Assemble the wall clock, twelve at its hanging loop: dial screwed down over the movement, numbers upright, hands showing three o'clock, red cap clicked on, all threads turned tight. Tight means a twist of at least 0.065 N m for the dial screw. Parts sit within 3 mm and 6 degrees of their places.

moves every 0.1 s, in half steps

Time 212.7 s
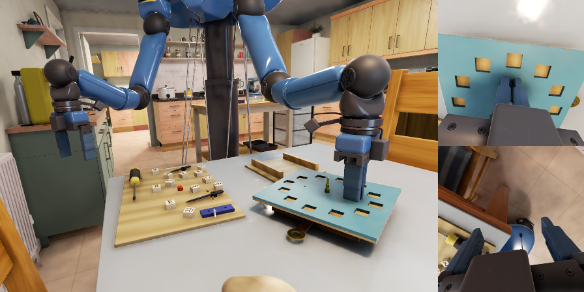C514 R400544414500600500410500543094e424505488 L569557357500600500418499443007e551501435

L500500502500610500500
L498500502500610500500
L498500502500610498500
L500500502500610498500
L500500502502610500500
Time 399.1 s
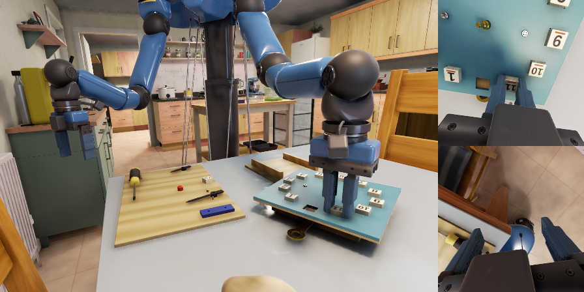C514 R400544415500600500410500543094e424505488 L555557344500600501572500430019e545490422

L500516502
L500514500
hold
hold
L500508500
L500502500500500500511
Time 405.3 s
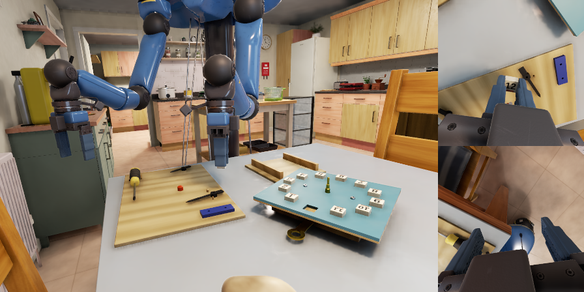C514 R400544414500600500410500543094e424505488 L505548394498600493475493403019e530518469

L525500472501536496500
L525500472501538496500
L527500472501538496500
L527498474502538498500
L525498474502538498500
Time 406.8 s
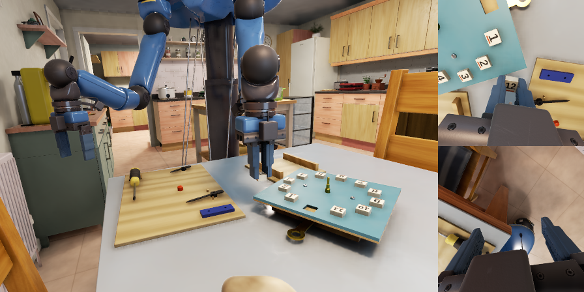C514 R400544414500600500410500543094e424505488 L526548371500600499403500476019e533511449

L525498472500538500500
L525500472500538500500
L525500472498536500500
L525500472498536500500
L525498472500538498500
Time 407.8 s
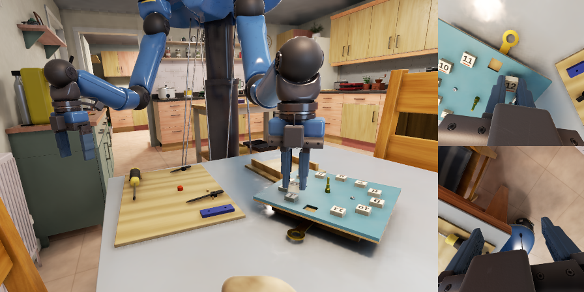C514 R400544414500600500410500543094e424505488 L540549356500600499411500546019e538503436

L525504474498536500500
L523506475500536500500
L518508480500532500500
L513510485500524500500
L507508492500514500500
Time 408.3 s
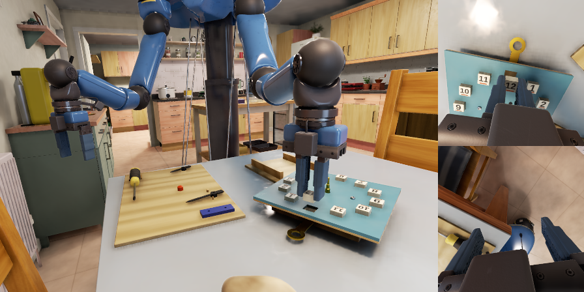C514 R400544414500600500410500543094e424505488 L545551350499600500427500569019e541498430

hold
hold
hold
hold
L500512502
L500522502
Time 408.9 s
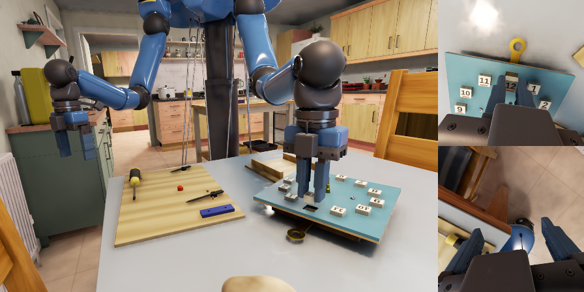C514 R400544414500600500410500543094e424505488 L545552350499600499428500569019e541498430

L500522500
L500518498498502498500
L500518500
L498520502500500500500
L500518502
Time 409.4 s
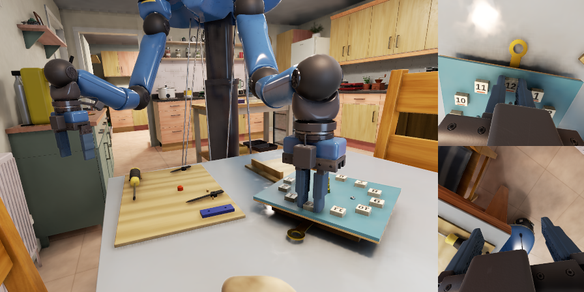C514 R400544415500600500410500543094e424505488 L545557350500600498429501570019e541498430

hold
hold
L500508500
L500502500500500500511
L500500502
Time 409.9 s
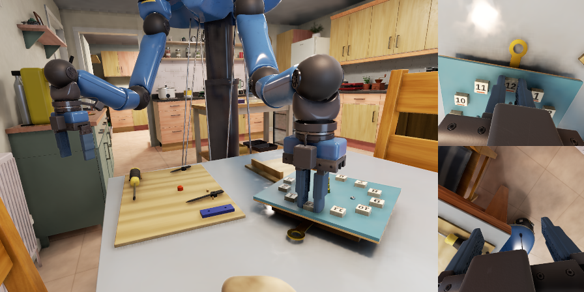C514 R400544415500600500410500543094e424505488 L545557350500600499428500570019e541498430

hold
hold
hold
hold
L500496498
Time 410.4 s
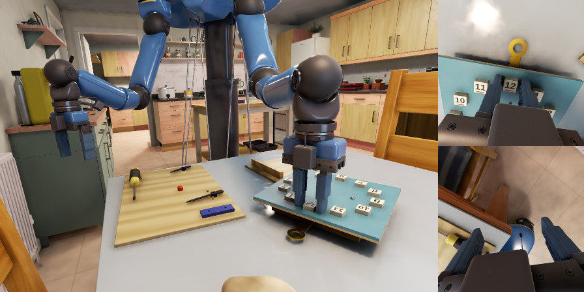C514 R400544414500600500410500543094e424505488 L545557350500600499428501570030e541498431

L498480500
L493462508
L477460527500500500497
L459468549
L443484569500502500500
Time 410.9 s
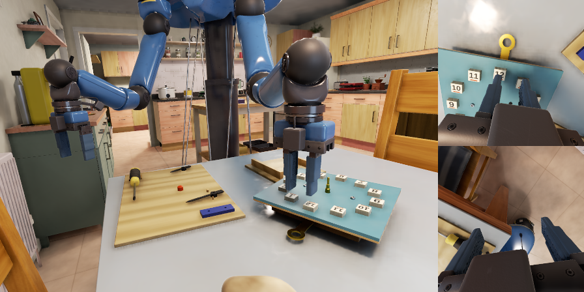C514 R400544414500600500410500543094e424505488 L540549356500600499428501570030e539502436

L435494579
L431498582498502500500
L431500582
L431502582498502502500
L433502581496502503500
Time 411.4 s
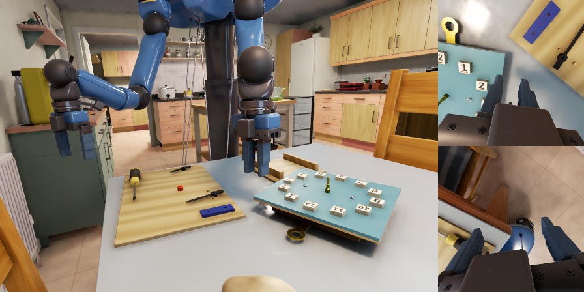C514 R400544414500600500410500543094e424505488 L522548377499600496430502571027e532514455

L431502582496500503500
L431500580496500503500
L431500580496502503500
L431502580496502503500
L433502581497502505500
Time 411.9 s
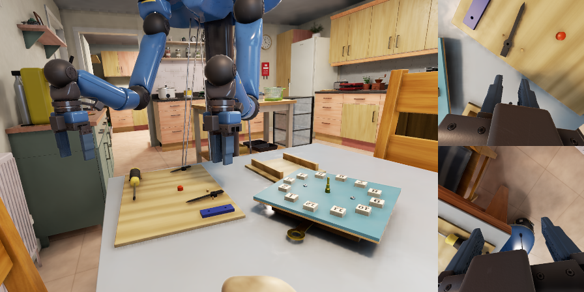C514 R400544414500600500410500543094e424505488 L503548399498600492430504572027e531519474

L433500581
L431500580501502504500
L429500580501502504500
L431502582501502504500
L433504579503502504500
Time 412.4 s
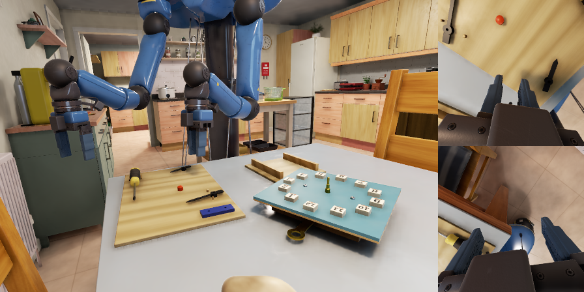C514 R400544414500600500410500543094e424505488 L485548422495599491432503573027e533521485

L436516577507500503500
L445530569508500498500
L464538544509502494500
L484540522510502490500
L495526507509500492500
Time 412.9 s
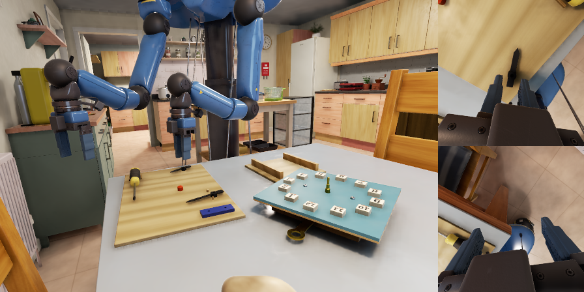C514 R400544415500600500410500543094e424505488 L473556436499600497432501574027e533521487

hold
hold
hold
L500516502
L500534500
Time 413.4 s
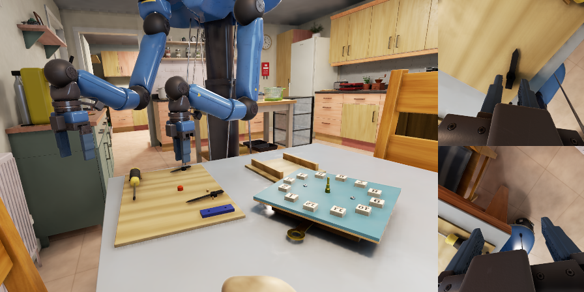C514 R400544415500600500410500543094e424505488 L473558437500600499432500573027e532521487

L500536500
L500528500
L500516500
hold
hold
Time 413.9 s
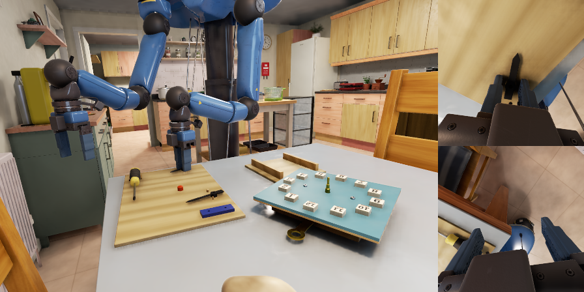C514 R400544414500600500410500543094e424505488 L473565437500600499432500573027e533521487

L500498500500500500472
hold
L500500500
hold
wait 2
L500496500498500502500
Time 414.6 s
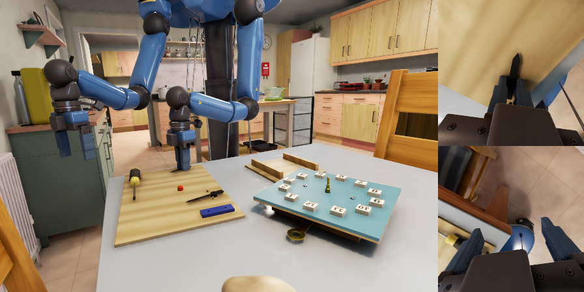C514 R400544414500600500410500543094e424505488 L473565437500600499432500573016e533521487

L498478500493504508500
L498454498490510512500
L503432493488520511500
L510418488488528509500
L525422474487532507500
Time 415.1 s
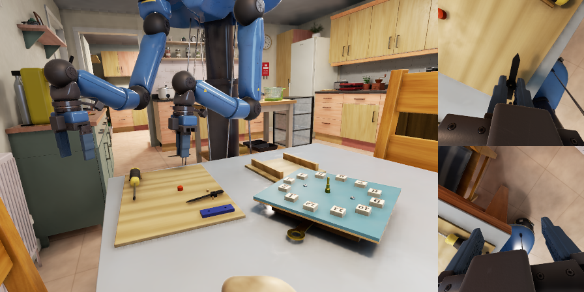C514 R400544415500600500410500543094e424505488 L474551435490599491443502582016e536521489

L542438458486532503500
L558460447487532499500
L569478441489532494500
L574492435490532490500
L576498433489532488500
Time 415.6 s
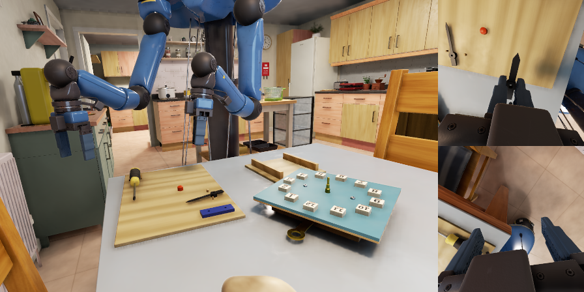C514 R400544414500600500410500543094e424505488 L488541423487598485468511594016e536521489

L578500433491534488500
L578500435493534487500
L578502435495532487500
L578502435495532487500
L578500435497532486500
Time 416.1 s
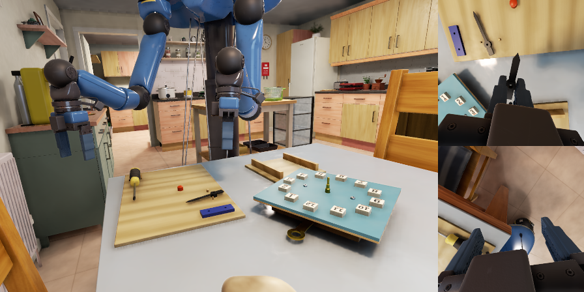C514 R400544414500600500410500543094e424505488 L511541403493598482504518598016e535521482

L578500435499534486500
L576500435500534488500
L576500435502532489500
L578500435504532489500
L579502437504534489500
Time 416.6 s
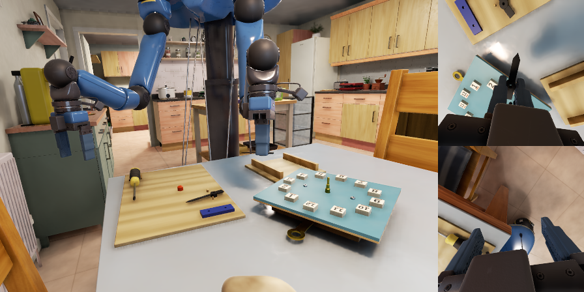C514 R400544414500600500410500543094e424505488 L532541385497599485536515592016e536518466

L577502437506534491500
L577500437507534492500
L573502440507532494500
L567506447509530496500
L549512461514524497500
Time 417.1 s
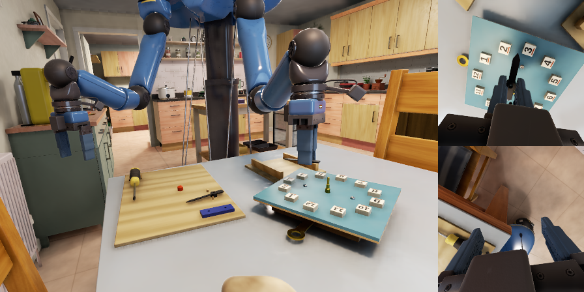C514 R400544414500600500410500543094e424505488 L552542369499600493564506577016e543510448

L532514477515518501500
L516510490510510500500
hold
L498498500500500500500
L498498500
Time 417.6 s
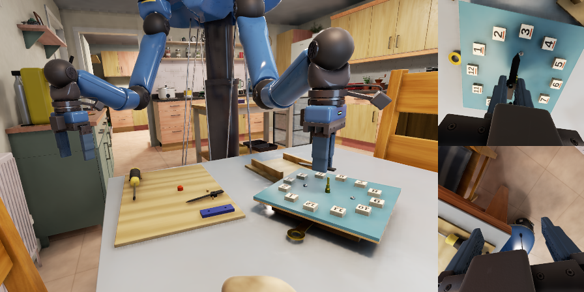C514 R400544414500600500410500543094e424505488 L557544366499600500570500571016e545506442

L502502502
L513510501
L523518501
L519520502
L511520502
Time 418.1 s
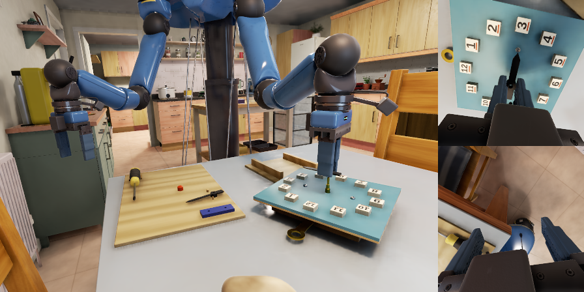C514 R400544414500600500410500543094e424505488 L560547366499600501570501572016e546507442

L504520501
L500522500
L498526500
L498528500
L498530502
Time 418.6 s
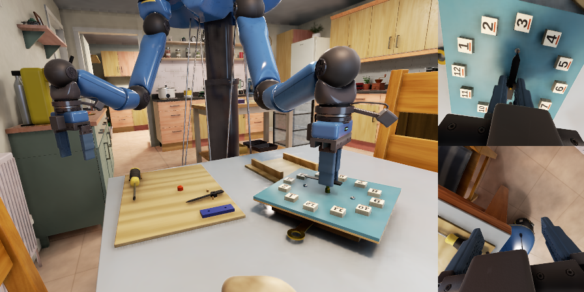C514 R400544415500600500410500543094e424505488 L561552366499600500570501572016e546507443

L498528502
L498518500
hold
hold
hold
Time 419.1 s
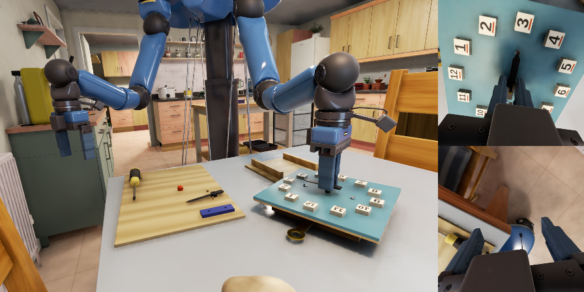C514 R400544415500600500410500543094e424505488 L561554366499600500570501572016e546507443

L498508502
L498502502500500500510
hold
hold
hold
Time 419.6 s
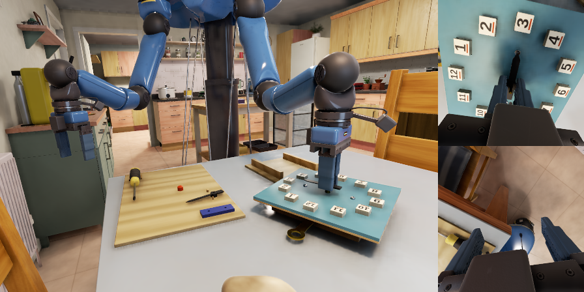C514 R400544414500600500410500543094e424505488 L561554366499600500570501572016e546508444

hold
L500498498
L500494498
L500476500
L500458500
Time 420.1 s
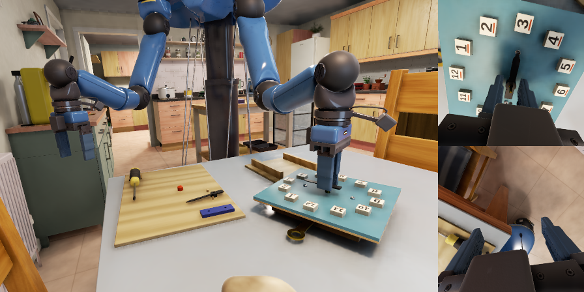C514 R400544414500600500410500543094e424505488 L560554366499600500570501572026e546507444

L496452501496494501500
L487456505496486499503
L466466511496476499500
L446476515494468501500
L437486519495466503500
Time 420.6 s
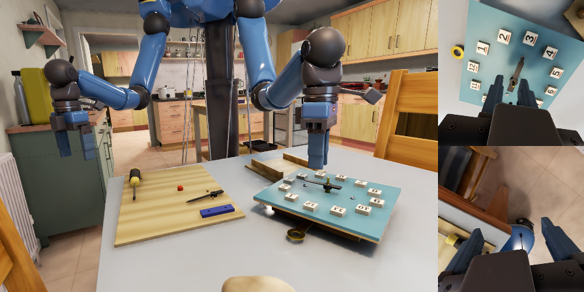C514 R400544414500600500410500543094e424505488 L553542368500600495557504582028e543509446

L435494522496464503500
L433498522496464503500
L433500520496466503500
L433500520497466505500
L433500520497464507500
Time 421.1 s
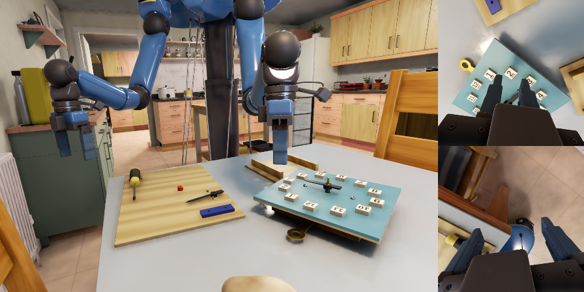C514 R400544414500600500410500543094e424505488 L535541374499600491526508596029e537513453

L433500520497464507500
L433500522497466507500
L435500522499466506500
L435500522501464506500
L433504522501464506500
